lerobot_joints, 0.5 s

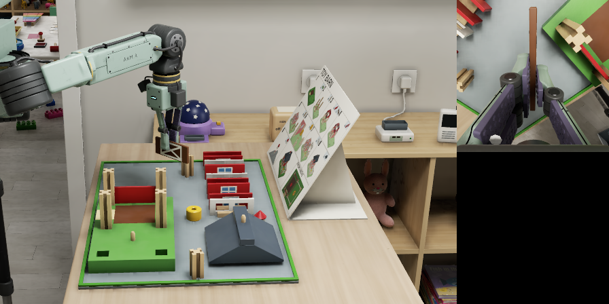R joints 66 109 -74 118 114 -94 88, 628 -15 165, 1 1 -100, -54 -84 -1, 5. Torso joints 605. Base. Camera 971 -1671 815, -11 92 -37, 99 13 2
{"j1.pos": 65.6, "j2.pos": 108.9, "j3.pos": -74.3, "j4.pos": 117.5, "j5.pos": 113.8, "j6.pos": -93.9, "j7.pos": 88.0, "grip.pos": 4, "t1.pos": 604.6, "forward.pos": 0.0, "left.pos": 0.0, "turn_left.pos": 0.0}

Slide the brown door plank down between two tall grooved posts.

{"j1.pos": 81.5, "j2.pos": 111.2, "j3.pos": -68.3, "j4.pos": 123.3, "j5.pos": 119.5, "j6.pos": -95.0, "j7.pos": 102.0, "grip.pos": 0, "t1.pos": 604.5, "forward.pos": -0.3, "left.pos": 0.2, "turn_left.pos": 0.0}
